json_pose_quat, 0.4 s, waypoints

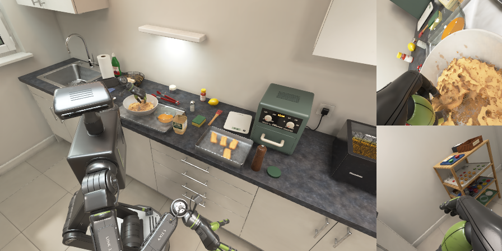R 486 -419 111, 90 -4 -43, -4 -100 0, 96, tips 15 -12 123, 21 106 124, 4 106 126, -13 107 121, -27 101 104. L 192 658 64, 12 27 -96, -94 35 -2, 7, tips 15 -31 124, 15 -63 126, 6 -43 68, -10 -41 61, -21 -40 55. Base. Camera 255 -701 911, 16 76 -63, 98 -21 1
{"right": {"position": [0.486, -0.419, 0.111], "rotation": [0.012, 0.845, -0.019, 0.535], "gripper": 0.096, "thumb": [0.015, -0.012, 0.123], "index": [0.021, 0.106, 0.124], "middle": [0.004, 0.106, 0.126], "ring": [-0.013, 0.107, 0.121], "little": [-0.027, 0.101, 0.104]}, "left": {"position": [0.192, 0.658, 0.064], "rotation": [0.127, -0.566, 0.811, 0.076], "gripper": 0.007, "thumb": [0.015, -0.031, 0.124], "index": [0.015, -0.063, 0.126], "middle": [0.006, -0.043, 0.068], "ring": [-0.010, -0.041, 0.061], "little": [-0.021, -0.040, 0.055]}, "base": [0.000, 0.000, 0.000]}

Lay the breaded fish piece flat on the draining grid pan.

{"right": {"rotation": [0.011, 0.845, -0.019, 0.534], "thumb": [0.015, -0.013, 0.123], "middle": [0.004, 0.106, 0.125], "ring": [-0.013, 0.106, 0.122], "little": [-0.028, 0.104, 0.102]}, "left": {"position": [0.188, 0.654, 0.091], "rotation": [0.147, -0.565, 0.806, 0.093], "gripper": 0.000, "thumb": [0.016, -0.036, 0.123], "index": [0.016, -0.058, 0.125]}}
